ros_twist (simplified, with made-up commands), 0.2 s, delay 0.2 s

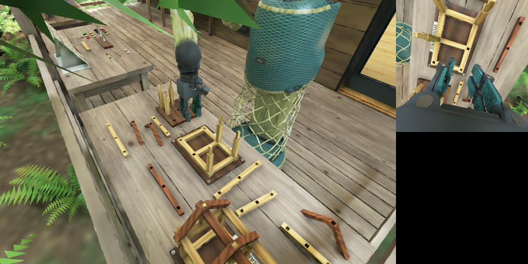R 797 78 228, 1 4 -100, 99 -15 1, 38. Base. Camera 1229 564 743, -50 -52 -69, -72 70 0

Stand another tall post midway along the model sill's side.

twist: {linear: {x: -0.063, y: -0.235, z: 0.001}, angular: {x: -0.02, y: -0.03, z: 0.00}}
gripper: {position: 0.038}
cmd_vel: {linear: {x: 0.000, y: 0.000}, angular: {z: 0.00}}
